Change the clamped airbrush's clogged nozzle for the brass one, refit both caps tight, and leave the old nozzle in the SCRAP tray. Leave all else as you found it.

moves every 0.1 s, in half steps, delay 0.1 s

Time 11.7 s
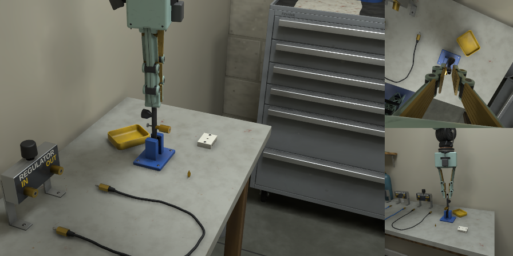C529 R481609484500600500515500599019e540445419

R500500500500500500481
hold
hold
hold
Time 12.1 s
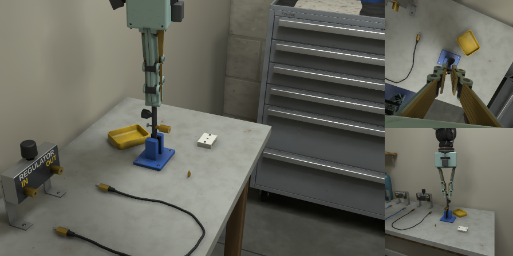C529 R481609484500600500515500599012e540445419

R500500500500488500500
R500500500500458500500
R500500500500432500500
R500500500500420500500
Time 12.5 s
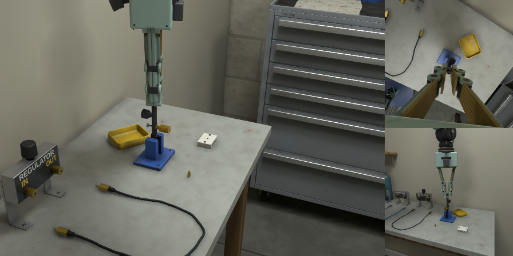C529 R481609484500600500495500600012e540445419

R500500500500418500500
R500500500500418500500
R500500500500420500500
R500500500500420500500
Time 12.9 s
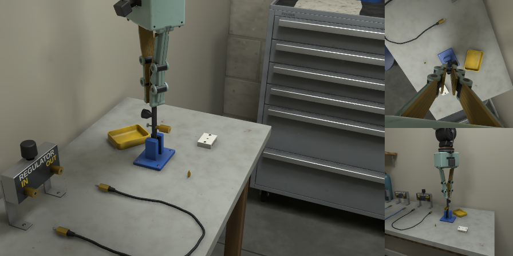C529 R481609484500600500439500579012e540445419

R500500500500418500500
R500500500500420500500
R499500498500420500500
R499500498500418500500
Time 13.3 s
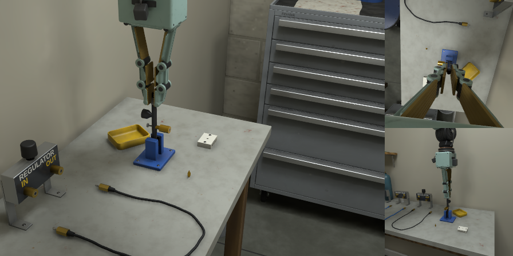C529 R481609484500600500405500531012e540445419

R500500500500418500500
R500500500500418500500
R500500500500420500500
R499500498500418500500
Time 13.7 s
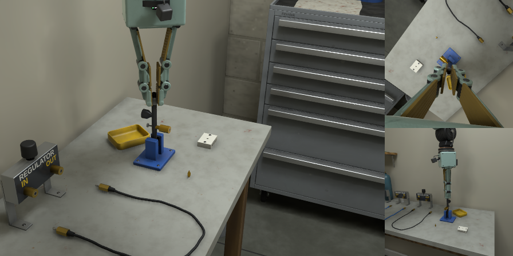C529 R481609484500600500404500471012e540445419

R500500500500418500500
R500500500500420500500
R500500500499420498500
R500500500500418500500
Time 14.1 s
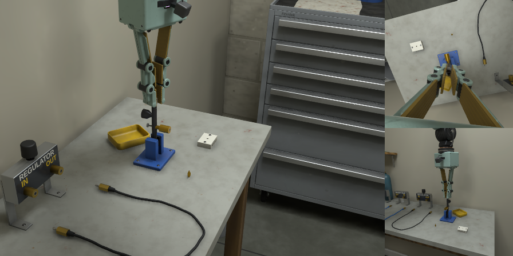C529 R481609484500600500438500422012e540445419

R500500500500418500500
R502500499500418500500
R500500500499420498500
R500500500500420500500
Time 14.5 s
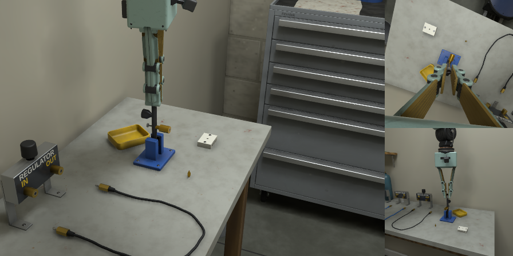C529 R481609484500600500494500400012e540445419

R500500500500418500500
R500500500500418500500
R500500500499418498500
R500500500500420500500
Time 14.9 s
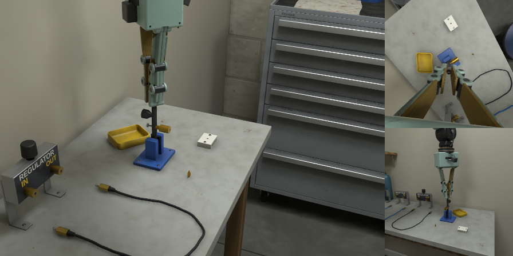C529 R481609484500600500552500414012e540445419

R500500500500420500500
R500500500500418500500
R500500500500418500500
R500500500500418500500
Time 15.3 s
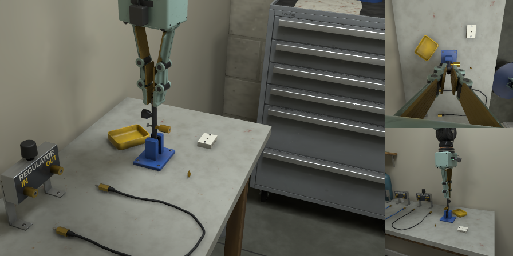C529 R481609484500600500591500459012e540445419

R500500500500422500500
R500500500500446500500
R500500500500478500500
hold
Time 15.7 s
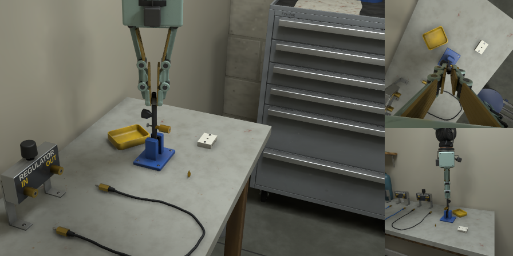C529 R481609484500600500600500504012e540445419

hold
R500500500501500502510
R500500500500500500507
hold
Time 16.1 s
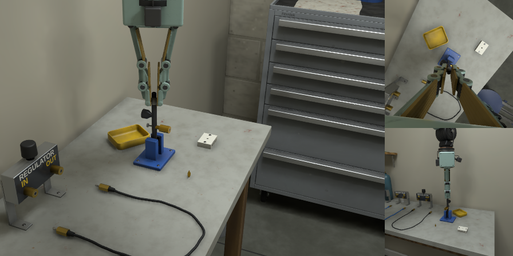C529 R481609484499600500600501505016e540445419

hold
R500500500500512500500
R500500500500544500500
R500500500500570500500
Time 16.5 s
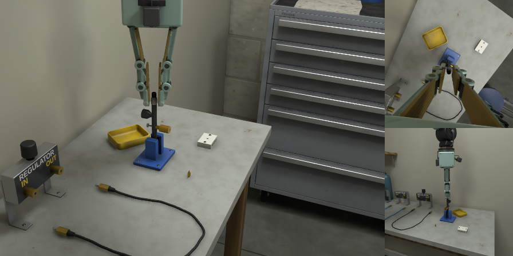C529 R481609484500600500600500497019e540445419

R500500500500580500500
R500500500500582500500
R500500500500582500500
R500500500500582500500
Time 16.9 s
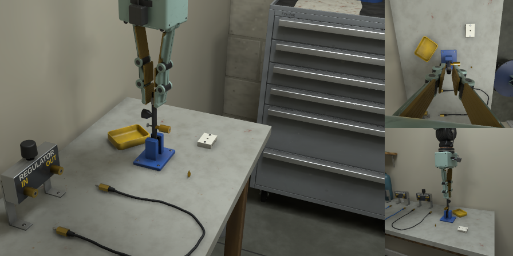C529 R481609484500600500582500442019e540445419

R500500500500582500500
R500500500500582500500
R500500500500580500500
R500500500500580500500
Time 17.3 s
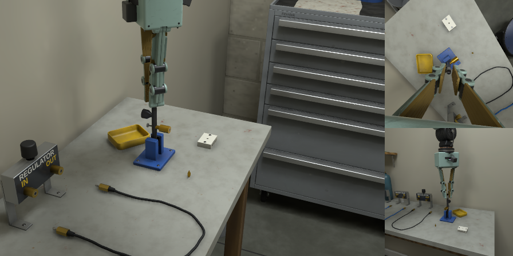C529 R481609484500600500533500406019e540445419

R500500500500580500500
R500500500500582500500
R500500500499582498500
R500500500499580498500
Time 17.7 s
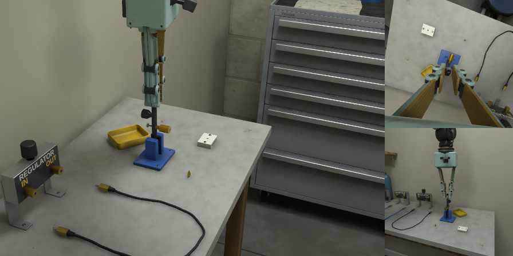C529 R481609484500600500474500403019e540445419

R500500500500580500500
R502500499500582500500
R500500500500582500500
R500500500500580500500
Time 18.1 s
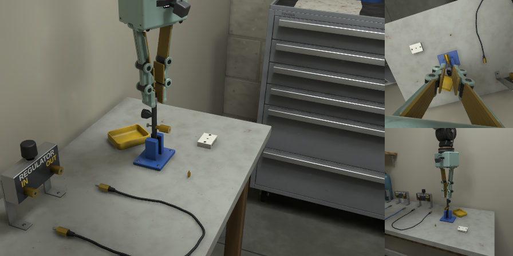C529 R482609484500600500424500435019e540445419

R500500500500580500500
R500500500500582500500
R500500500500582500500
R500500500500582500500
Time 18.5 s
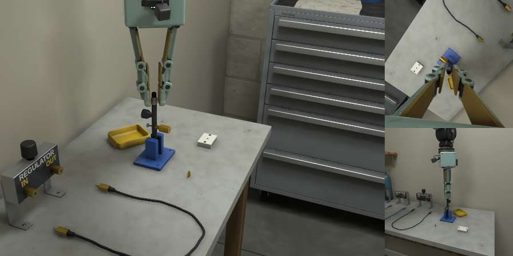C529 R481609484500600500400500490019e540445419

R500500500500580500500
R500500500500580500500
R500500500500582500500
R500500500500582500500
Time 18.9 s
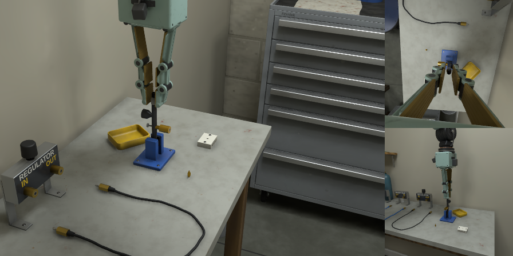C529 R482609484500600500412500548019e540445419

R500500500500582500500
R500500500500580500500
R500500500500580500500
R500502500500582500500
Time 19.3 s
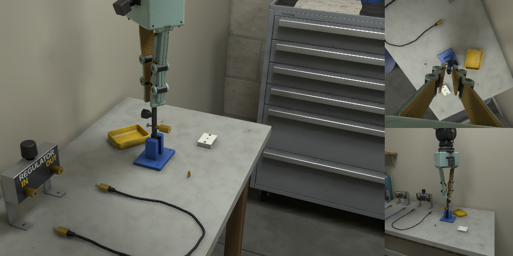C529 R481609484500600500455500589019e540445419

R500500500500582500500
R500498500500578500500
R500500500500550500500
hold
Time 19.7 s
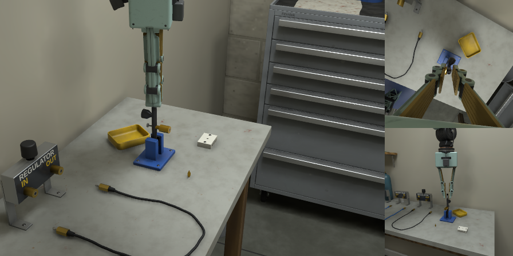C529 R481609484500600500511500599019e540445419

R500500500500502500500
R500500500500500500481
hold
hold
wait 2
